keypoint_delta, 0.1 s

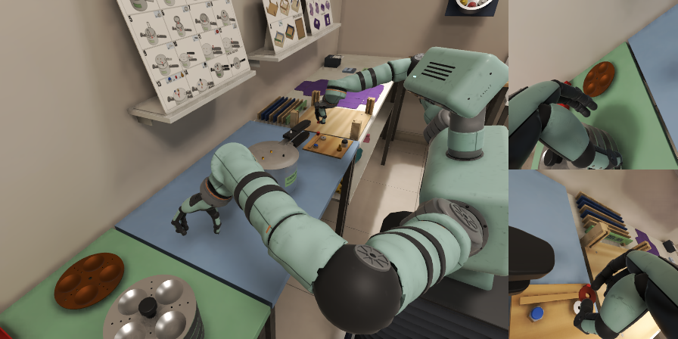R 256 561 1170, 0 100 0, -22 0 98, 8, tips 15 24 90, 15 53 92, 5 37 55. L -145 468 464, 0 100 0, 99 0 -11, 59, tips 12 -4 104, 18 -75 105, 3 -76 105. Base. Camera 685, -3 56 83, 100 5 0

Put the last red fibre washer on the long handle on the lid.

R485471486500499509502499492t500504498i500496498m500500500 L500500500504500500495500501t500500500i500500500m500500500 B500500500
